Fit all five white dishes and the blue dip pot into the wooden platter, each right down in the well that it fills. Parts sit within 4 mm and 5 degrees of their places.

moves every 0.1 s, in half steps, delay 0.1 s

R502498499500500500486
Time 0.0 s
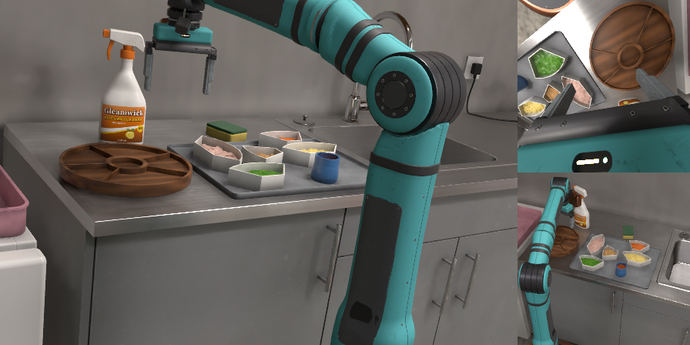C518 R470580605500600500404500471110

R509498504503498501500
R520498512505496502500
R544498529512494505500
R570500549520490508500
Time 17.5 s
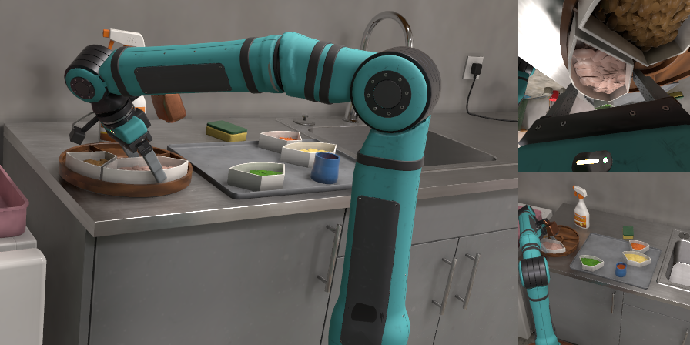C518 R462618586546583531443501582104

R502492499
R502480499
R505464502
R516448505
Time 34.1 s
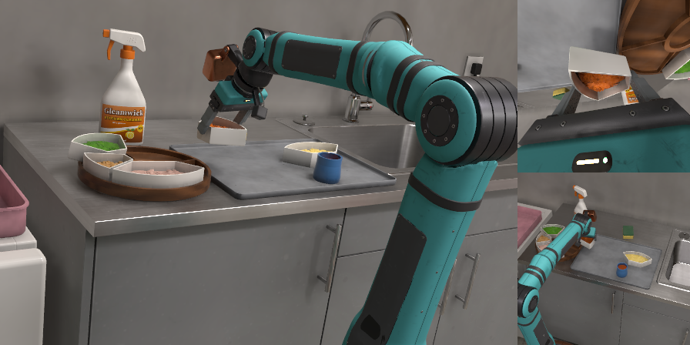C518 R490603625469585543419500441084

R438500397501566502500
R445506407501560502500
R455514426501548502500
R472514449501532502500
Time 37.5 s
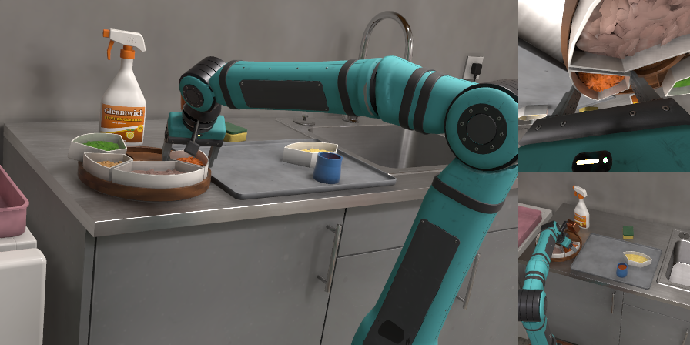C518 R479618607488584553402500478094

hold
R501490497
R501474497
R501450497
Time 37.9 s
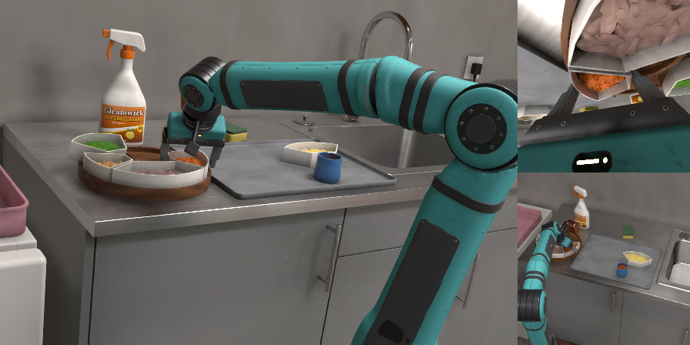C518 R479617607488584553403500478094

R502424499
R493418499499504503500
R478432500499514503500
R446456501498530505500
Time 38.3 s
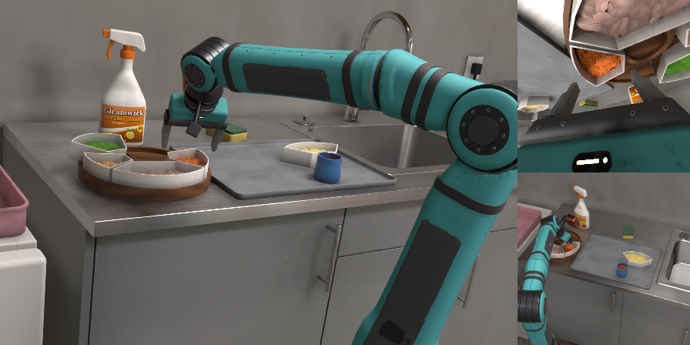C518 R478606607489584552402499480094

R411476503497548508500
R380490503497564513500
R359496500497576517500
R352500500497580520500
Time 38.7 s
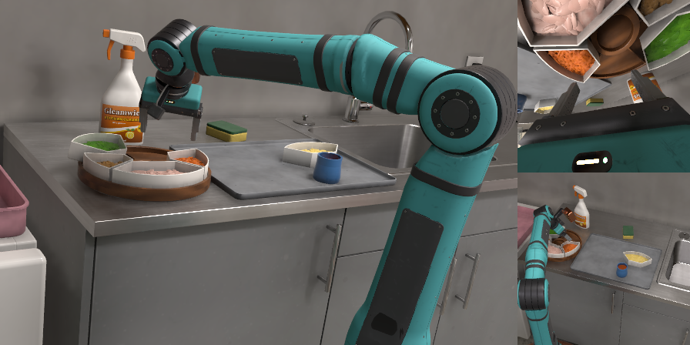C518 R462603608500585553401493510094

R353504499495578521500
R376510498494566519500
R404518497495550516500
R440516497497532511500
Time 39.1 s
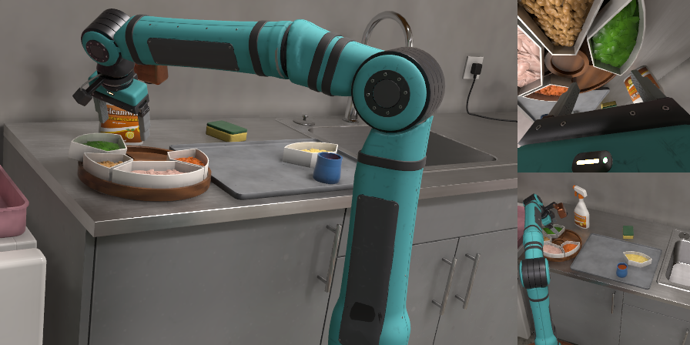C518 R443604608510587549411485544094

R470510499496518506500
hold
hold
hold
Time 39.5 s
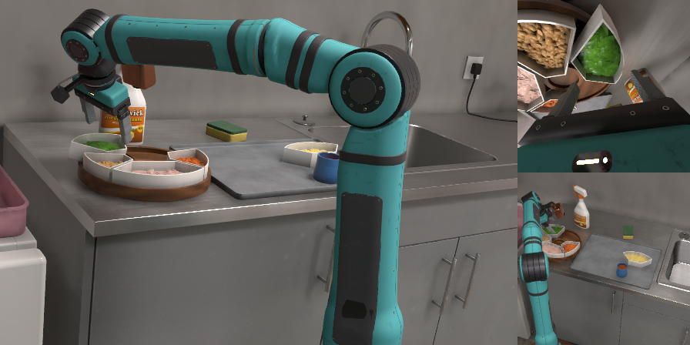C518 R437606608512588546417483554094

hold
hold
R504498498
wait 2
R503512501503500501500
R501526502
R499540503
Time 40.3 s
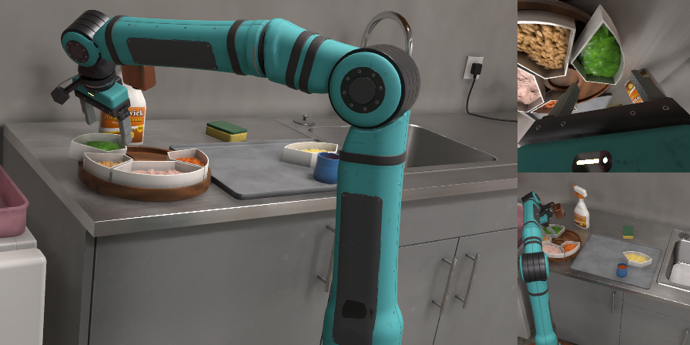C518 R437607608512588547417483554094

R497544504
R497538504500498500500
R499528503
R501514502
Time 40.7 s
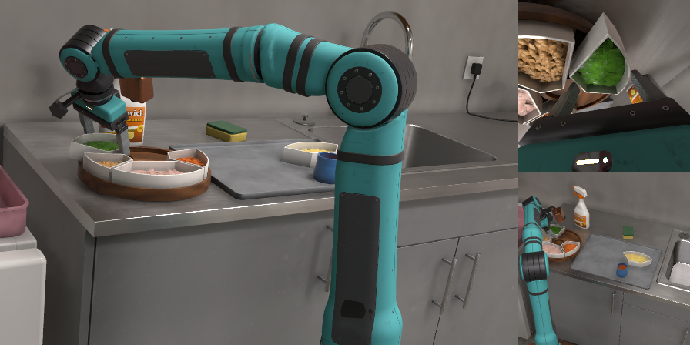C518 R436614609512587547417482553094

hold
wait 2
R502498499
hold
R502498499500500500479
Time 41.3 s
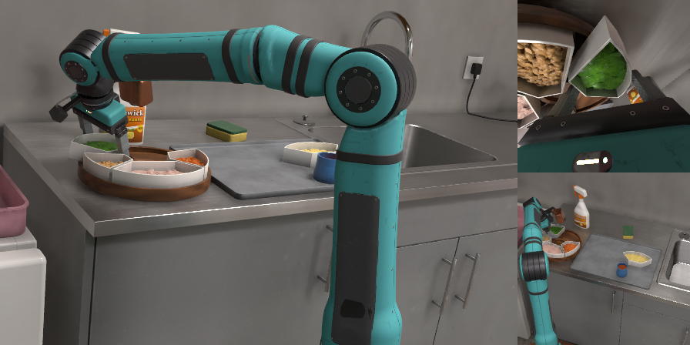C518 R436616609511588547417482553094

hold
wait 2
R504496498
R504488498
R504478498
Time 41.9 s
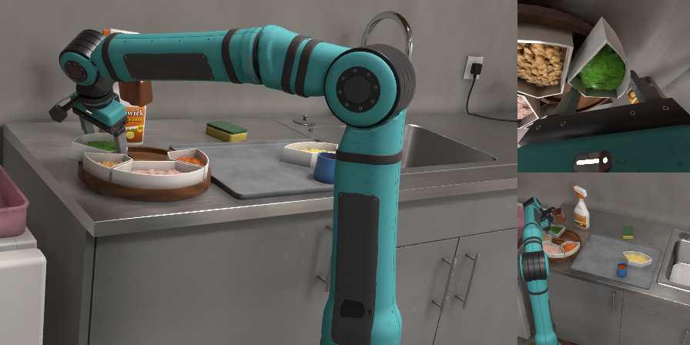C518 R436616609512587547417483553084

R504470498501496497500
R504468500501490493500
R508474503500480487500
R512484505499472480500
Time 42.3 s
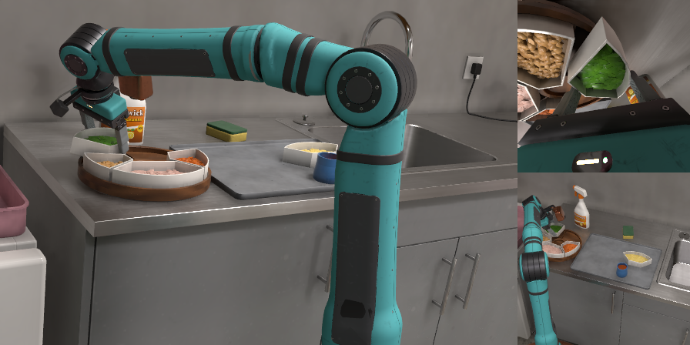C518 R436612609512587547415484550084

R514492506499468476500
R513494507499468476500
R509496504500474482500
R508496503501482488500
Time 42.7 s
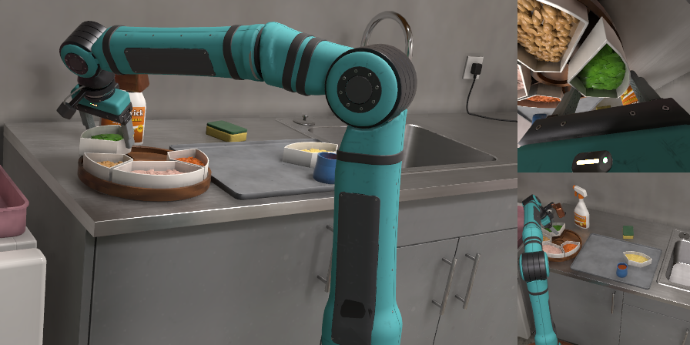C518 R438611611515586549406497534084

R505496502499490494500
R504496500
hold
hold
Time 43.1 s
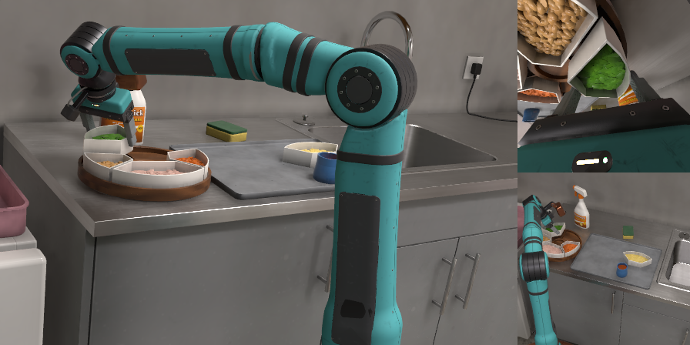C518 R439611611515586549405500530084

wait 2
R504496498
R504502498
R504508498
R504516498
R504520498
R504522498
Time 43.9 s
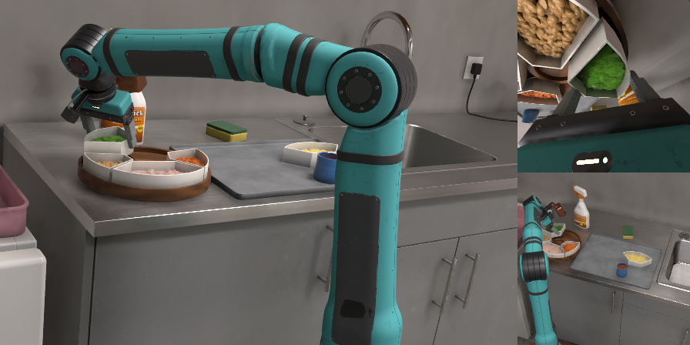C518 R439613611515586549405500530084

R502520499
R501518497
R501514497
hold
